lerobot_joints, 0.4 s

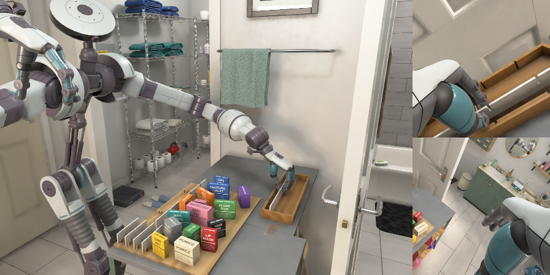R joints 3 77 65 119 90 -107 19, 405 -563 1390, 0 0 -100, 100 0 0, 119, tips 21 -14 152, 30 130 154, 6 130 155. L joints 77 40 -76 79 44 -44 42, 874 202 867, 9 -5 -99, -98 16 -10, 2, tips 20 -45 153, 33 -68 155, 9 -67 154. Torso joints 526. Base. Camera 951 -1081 1490, -31 90 -29, 95 32 -1
{"right_j1.pos": 3.2, "right_j2.pos": 77.3, "right_j3.pos": 65.1, "right_j4.pos": 119.3, "right_j5.pos": 90.1, "right_j6.pos": -106.6, "right_j7.pos": 18.7, "right_grip.pos": 100, "right_thumb_x.pos": 21.3, "right_thumb_y.pos": -13.6, "right_thumb_z.pos": 151.9, "right_index_x.pos": 30.0, "right_index_y.pos": 129.6, "right_index_z.pos": 153.6, "right_middle_x.pos": 5.7, "right_middle_y.pos": 130.3, "right_middle_z.pos": 154.5, "left_j1.pos": 76.8, "left_j2.pos": 40.2, "left_j3.pos": -75.6, "left_j4.pos": 79.4, "left_j5.pos": 43.8, "left_j6.pos": -44.3, "left_j7.pos": 41.6, "left_grip.pos": 2, "left_thumb_x.pos": 20.4, "left_thumb_y.pos": -44.9, "left_thumb_z.pos": 153.3, "left_index_x.pos": 33.3, "left_index_y.pos": -67.8, "left_index_z.pos": 154.5, "left_middle_x.pos": 8.8, "left_middle_y.pos": -67.4, "left_middle_z.pos": 154.4, "t1.pos": 526.1, "forward.pos": 0.0, "left.pos": 0.0, "turn_left.pos": 0.0}

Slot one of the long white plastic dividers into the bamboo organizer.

{"right_j1.pos": 3.2, "right_j2.pos": 77.3, "right_j3.pos": 65.1, "right_j4.pos": 119.3, "right_j5.pos": 90.1, "right_j6.pos": -106.6, "right_j7.pos": 18.6, "right_grip.pos": 100, "right_thumb_x.pos": 21.2, "right_thumb_y.pos": -13.5, "right_thumb_z.pos": 151.9, "right_index_x.pos": 30.0, "right_index_y.pos": 129.5, "right_index_z.pos": 153.6, "right_middle_x.pos": 5.7, "right_middle_y.pos": 130.2, "right_middle_z.pos": 154.5, "left_j1.pos": 76.8, "left_j2.pos": 40.2, "left_j3.pos": -75.6, "left_j4.pos": 79.4, "left_j5.pos": 43.9, "left_j6.pos": -44.3, "left_j7.pos": 41.5, "left_grip.pos": 8, "left_thumb_x.pos": 20.4, "left_thumb_y.pos": -41.2, "left_thumb_z.pos": 153.1, "left_index_x.pos": 33.3, "left_index_y.pos": -72.0, "left_index_z.pos": 154.5, "left_middle_x.pos": 8.8, "left_middle_y.pos": -71.0, "left_middle_z.pos": 154.4, "t1.pos": 526.2, "forward.pos": 0.0, "left.pos": 0.2, "turn_left.pos": 0.0}
